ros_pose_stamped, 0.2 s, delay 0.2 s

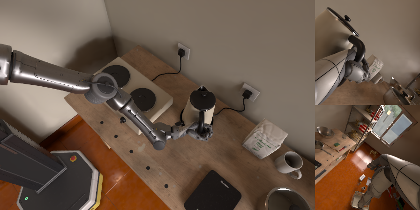R 673 56 1481, 0 0 -100, 100 0 0, 104, tips 9 -10 133, 25 112 135, 7 113 135, -11 113 131. L 656 725 939, 99 11 -12, 8 -98 -20, 0, tips 23 -63 103, 25 -62 116, 6 -44 69, -11 -41 64. Camera 723 327 1790, -37 37 -85, 73 69 -1
right_pose: {position: {x: 0.6730, y: 0.0563, z: 1.4810}, orientation: {x: -0.707, y: -0.707, z: 0.002, w: 0.000}}
right_gripper: {position: 0.1037}
right_thumb: {thumb_x: 0.0088, thumb_y: -0.0099, thumb_z: 0.1331}
right_index: {index_x: 0.0249, index_y: 0.1122, index_z: 0.1349}
right_middle: {middle_x: 0.0065, middle_y: 0.1127, middle_z: 0.1353}
right_ring: {ring_x: -0.0114, ring_y: 0.1131, ring_z: 0.1314}
left_pose: {position: {x: 0.6557, y: 0.7246, z: 0.9388}, orientation: {x: -0.749, y: 0.035, z: -0.654, w: 0.102}}
left_gripper: {position: 0.0000}
left_thumb: {thumb_x: 0.0235, thumb_y: -0.0630, thumb_z: 0.1029}
left_index: {index_x: 0.0246, index_y: -0.0618, index_z: 0.1160}
left_middle: {middle_x: 0.0058, middle_y: -0.0437, middle_z: 0.0687}
left_ring: {ring_x: -0.0107, ring_y: -0.0411, ring_z: 0.0639}

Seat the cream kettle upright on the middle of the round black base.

right_pose: {position: {x: 0.6723, y: 0.0554, z: 1.4812}, orientation: {x: -0.707, y: -0.707, z: 0.001, w: 0.000}}
left_pose: {position: {x: 0.6547, y: 0.7247, z: 0.9381}, orientation: {x: -0.750, y: 0.029, z: -0.654, w: 0.094}}
left_thumb: {thumb_x: 0.0225, thumb_y: -0.0630, thumb_z: 0.1089}
left_index: {index_x: 0.0238, index_y: -0.0544, index_z: 0.0605}
left_middle: {middle_x: 0.0058, middle_y: -0.0429, middle_z: 0.0688}
left_ring: {ring_x: -0.0111, ring_y: -0.0487, ring_z: 0.0602}
